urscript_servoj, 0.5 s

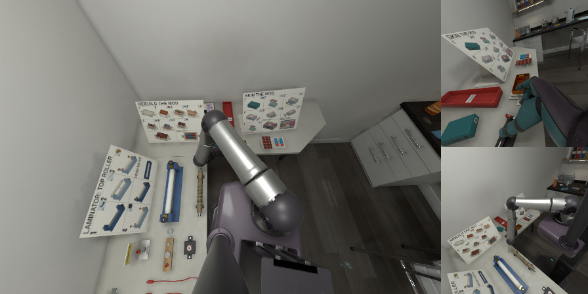R joints -42 90 15 83 84 -78 55, 480 225 883, 81 3 -58, 7 -100 5, 66, tips 15 -8 124, 15 102 125, 6 44 74, -10 40 66, -21 39 59. Torso joints 906. Base. Camera 4 166 1771, 45 7 -89, 16 -99 0
servoj([-0.7303, 1.5665, 0.2596, 1.4496, 1.4643, -1.3619, 0.9622])
rq_move(79)
set_thumb([0.015, -0.008, 0.124])
set_index([0.015, 0.102, 0.125])
set_middle([0.006, 0.044, 0.074])
set_ring([-0.010, 0.040, 0.066])
set_little([-0.021, 0.039, 0.059])
set_torso([0.906])
set_base([0.000, 0.000, 0.0000])

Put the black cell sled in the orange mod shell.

servoj([-0.7581, 1.6096, 0.3714, 1.2597, 1.6018, -1.4091, 0.8285])
rq_move(76)
set_thumb([0.015, -0.009, 0.124])
set_index([0.015, 0.103, 0.125])
set_middle([0.006, 0.043, 0.074])
set_ring([-0.010, 0.040, 0.065])
set_base([0.000, 0.000, 0.0002])
